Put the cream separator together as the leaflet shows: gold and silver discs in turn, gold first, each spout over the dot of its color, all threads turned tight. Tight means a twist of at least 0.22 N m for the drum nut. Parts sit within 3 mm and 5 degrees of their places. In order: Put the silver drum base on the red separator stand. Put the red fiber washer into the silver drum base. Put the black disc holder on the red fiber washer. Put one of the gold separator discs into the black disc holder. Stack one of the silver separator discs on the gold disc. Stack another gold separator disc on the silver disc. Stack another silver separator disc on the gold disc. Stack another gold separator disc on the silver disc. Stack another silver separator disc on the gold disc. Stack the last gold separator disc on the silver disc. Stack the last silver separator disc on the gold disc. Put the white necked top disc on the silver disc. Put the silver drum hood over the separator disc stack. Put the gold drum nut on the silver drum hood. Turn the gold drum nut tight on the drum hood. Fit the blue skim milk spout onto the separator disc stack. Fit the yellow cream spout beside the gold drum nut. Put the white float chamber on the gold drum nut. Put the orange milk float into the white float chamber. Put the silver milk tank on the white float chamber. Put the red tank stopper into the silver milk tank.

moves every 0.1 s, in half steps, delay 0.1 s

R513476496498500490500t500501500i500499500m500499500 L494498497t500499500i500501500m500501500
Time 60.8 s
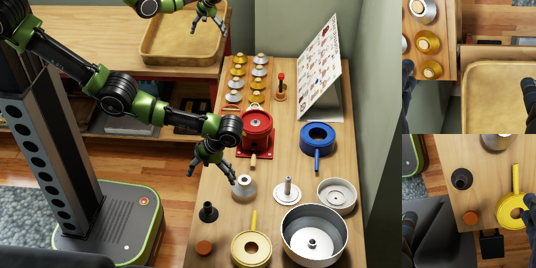C546 R480810493499600500597501477126t500425646i512574647m488574647e413725507 L481807698500600500403500522126t500575645i512426647m488426647e419737654

R524468493496506485500t500509500i500491500m500491500 L503502497503494494500t500495500i500505500m500505500
R525472491493516479500t500512500i500488500m500488500 L511506494507484487500i500505500m500505500
R525480491488530475500t500511499i500489499m500489499 L522508488511470480500t500495500i500505500m500505500
R528486488485544475500t500510499i500490499m500490499 L528510483515456473500t500499500i500501500m500501500
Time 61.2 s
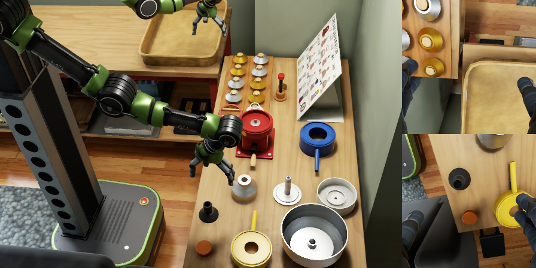C546 R481810493502600498596498472111t500435646i512563647m488563647e413726507 L483808697504600503402503517122t500570646i512431647m488431647e418738653

R532488487484554473500t500511500i500489500m500489500 L532508478517446469500t500489503i500508502m500508502
R530490487485562475500t500512500i500488500m500488500 L531508477517440469500t500498500i500501500m500501500
R521492490490564476500t500512500i500488500m500488500 L528506474514436469500t500491502i500507502m500507502
R514494494493566479500t500512500i500488500m500488500 L521502473511434472500t500483502i500513502m500513502
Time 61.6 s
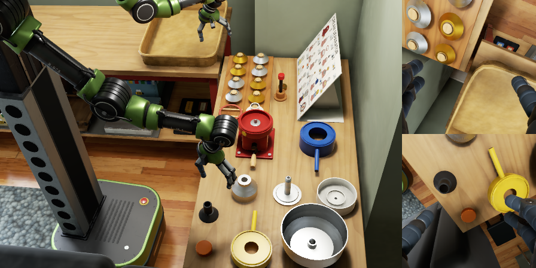C546 R486811491511599487581483444084t500449645i512550647m488550647e408730507 L489809694518597516403520487112t500564647i512435648m488435648e415740650

R506498497497566483500t500512500i500488500m500488500 L514502469507432473500t500498500i500502500m500502500
R499498501498568487500t500506500i500495500m500495500 L508500469504430476500t500509497i500494498m500494498
R494498506503568489500t500519497i500485498m500485498 L501500465500430480500
R493498510506568491500t500505500i500496500m500496500 L495498462497430483500
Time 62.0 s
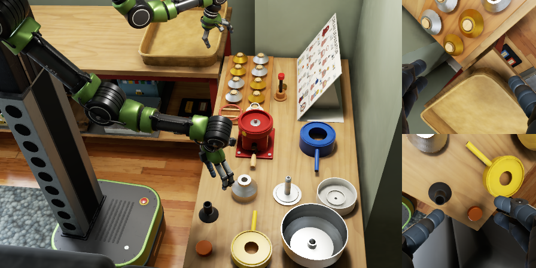C546 R488811491513597479552475418060t500461645i512538646m488538646e403735507 L493810690524593529420536452108t500562647i512438648m488438648e411743647

R492496514510568493500t500517496i500486498m500486498 L489498456494428486500
R490492519513568496500t500493501i500504501m500504501 L484498451491428489500
R489488523517566497500t500492501 L479500447487428493500
R488488524520566497500 L475498440486430497500
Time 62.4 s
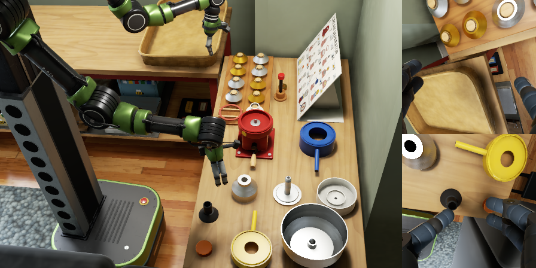C546 R487810493509598480514479403044t500470644i512531646m488531646e398738508 L491809682517592535450539422115t500567645i512435647m488435647e407746644

R489486528521564498500 L471498435483430500500
R486484531523562500500 L469496428480430503500
R489482531524552501500 L465494424477430506500
R489486528521542501500 L465490418475432509500
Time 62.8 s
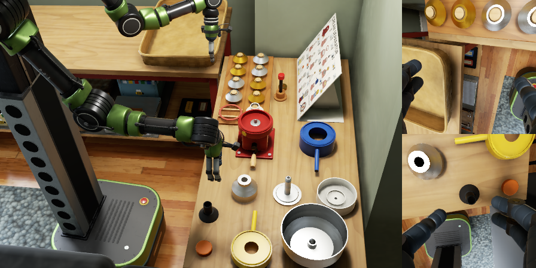C546 R486807498503599490476491403056t500463645i512536647m488536647e392741509 L487809671503595530487530405115t500567645i512434647m488434647e403748640

R492490520516528501500 L460488411470434513500
L459484407468436516500
R497496503503506500500 L459480404468438519500
L460474403466442520500
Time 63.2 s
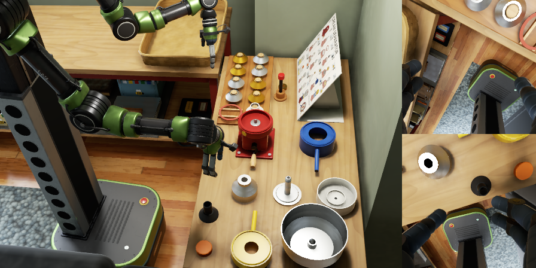C546 R485805502501600498461499408056t500463645i512536647m488536647e389743509 L480807655488599511524514404115t500567645i512434647m488434647e398750638

L463472411468450522500
L468474424472460520500
L477482447479472516500
hold
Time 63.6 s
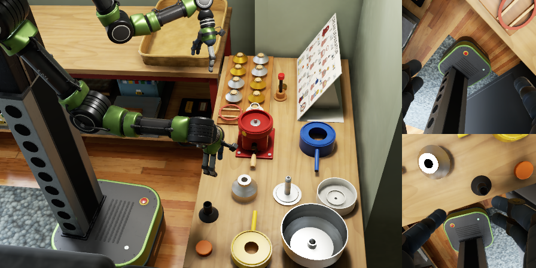C546 R485805502501600499461499408056t500463645i512536647m488536647e389743509 L475802640476596488549502413115t500567645i512434647m488434647e394751635

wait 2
L497500500
hold
R494500500
hold
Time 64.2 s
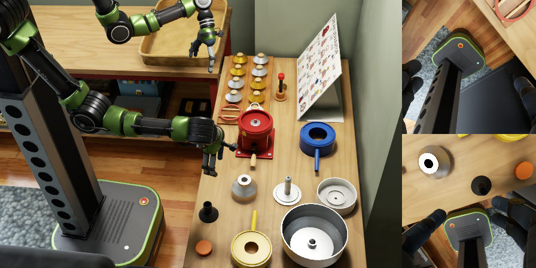C546 R485805502501600498461499408056t500463645i512536647m488536647e389743509 L474801637474595484553500415115t500567645i512434647m488434647e393751635

L494500500
L493502502
hold
hold
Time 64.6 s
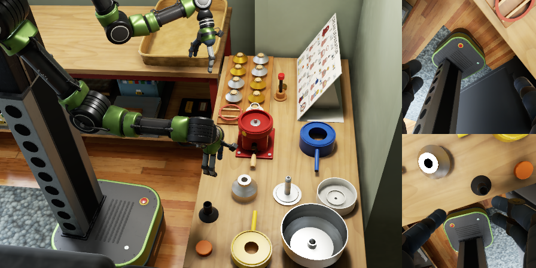C546 R485805502501600498461499408056t500463645i512536647m488536647e389743509 L474801637474595484553500415115t500567645i512434647m488434647e393752635

hold
hold
B505501501
B514503502
B523505504
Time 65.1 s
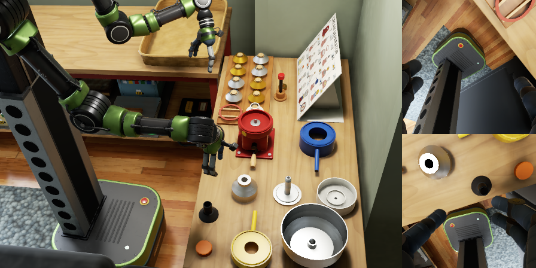C546 R486805502502600498461499408056t500463645i512536647m488536647e390743509 L474801638474595484553500415115t500567645i512434647m488434647e393752635

B531507506
B538508507
B543509507
B546510508
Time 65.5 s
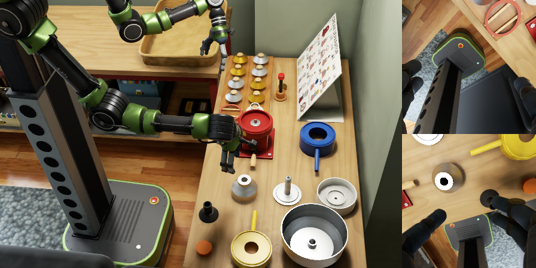C546 R502805504501600499463499407056t500463645i512536647m488536647e405743510 L488801640474595484554500416115t500567645i512434647m488434647e406751636

B548510509
B549510509
R494500500 B547510508
B544510508
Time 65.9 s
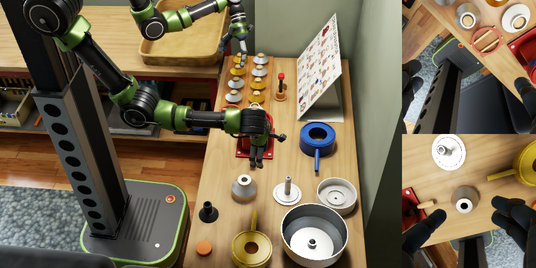C546 R525805508502600499465499406056t500463645i512536647m488536647e427743511 L508801643475595483556500417115t500567645i512434647m488434647e425752637

B539509507
B534507506
B526505505
B517503503
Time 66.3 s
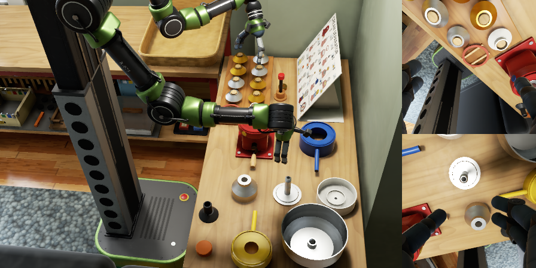C546 R544806512501600498467499406056t500463645i512536647m488536647e446743513 L524802647475595482558500419115t500567645i512434647m488434647e441752638

B508502501
hold
L493498499
hold
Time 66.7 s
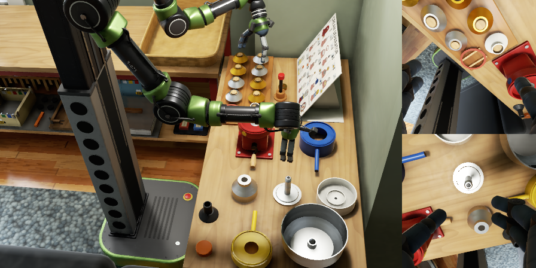C546 R547805513501600499467499406056t500463645i512536647m488536647e450744513 L526801647475595482558500419115t500567645i512434647m488434647e445752639

R500502500
hold
hold
hold
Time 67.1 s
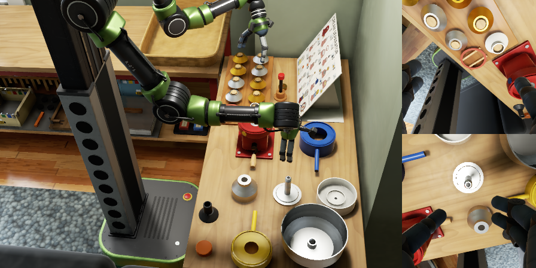C546 R547805513501600499467499406056t500463645i512536647m488536647e451743513 L526801647475595482558500419115t500567645i512434647m488434647e446752639

hold
hold
hold
hold
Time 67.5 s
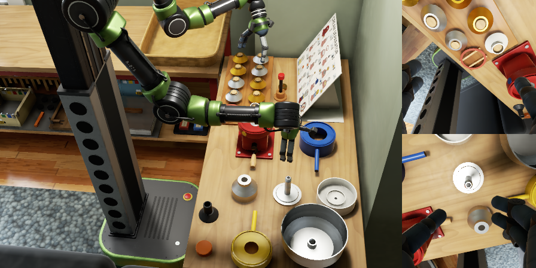C546 R547805513502600499467499406056t500463645i512536647m488536647e451743513 L526801647475595482558500419115t500567645i512434647m488434647e446752639

hold
R497502500 L499502499
R494510500e534492494 L496510499e527504507
R494526500e534508494 L496526499e527520507
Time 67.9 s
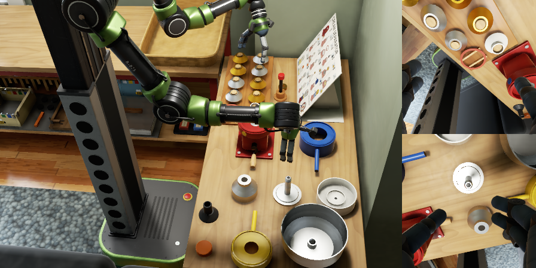C546 R547805513501600499467499406056t500463645i512536647m488536647e451743513 L526801647475595482558500419115t500567645i512434647m488434647e446752639

R494546500e535524492 L494546500e527536507
R496560499e538530492 L497560500e528544508
R497564500e538532492 L497566500e528546508
R497560500e537532494 L497562500e527546507
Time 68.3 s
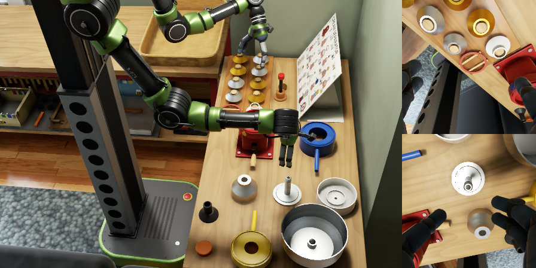C546 R547813513501600499467499405056t500463645i512536647m488536647e451749513 L526809647475595482558500419115t500567645i512434647m488434647e446758639

R497554500e537532494 L497556500e527546507
R497552500e534532494 L497552500e527546507
R494550500e534532494 L496550499e527546507
R497544500e534532494 L496542499e527544507
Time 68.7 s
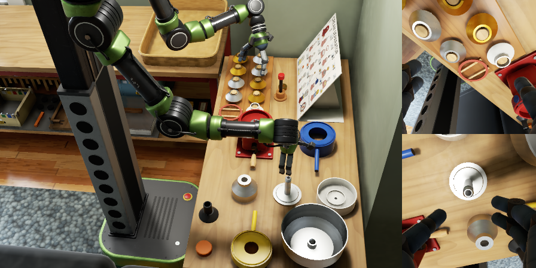C546 R547823513502600499467499406056t500463645i512536647m488536647e451758513 L526819647475595482558500419115t500567645i512434647m488434647e446767639

R497528500e534524494 L497528500e527536507
R497514500 L497514500
hold
hold
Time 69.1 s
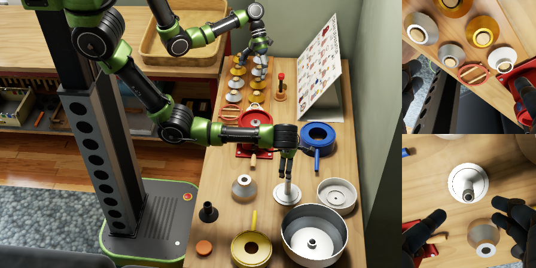C546 R547828513502600499467499406056t500463645i512536647m488536647e451766513 L526824647475595482558500419115t500567645i512434647m488434647e446774639

R496504501t500501500i500499500m500499500
R501522501500498503500t500509500i500491500m500491500
R506544503t500512500i500488500m500488500
R506566503500498503500t500502500i500498500m500498500
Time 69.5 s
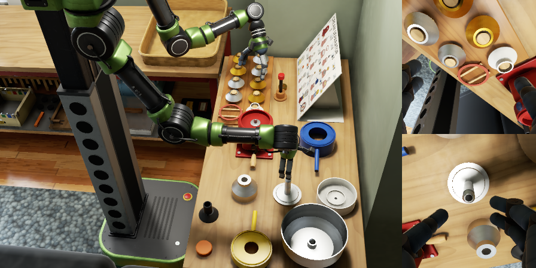C546 R547830513501600499468499405047t500468645i512531647m488531647e452766513 L526824647475595482558500419115t500567645i512434647m488434647e446774639

R500580503t500509498i500492498m500492498
R496578501t500502500i500498500m500498500
R493570502500500500500t500509498i500492498m500492498
R494544500t500501501i500498501m500498501
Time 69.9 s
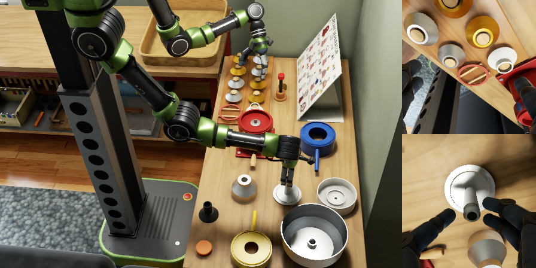C546 R548843513499600499468498405033t500475645i512525646m488525646e456763513 L526824647475595482558500419115t500567645i512434647m488434647e446774639

R494520500500502500500t500508501i500491501m500491501
Rt500504500i500497500m500497500
Rt500514495i500489496m500489496
Rt500504500i500496500m500496500
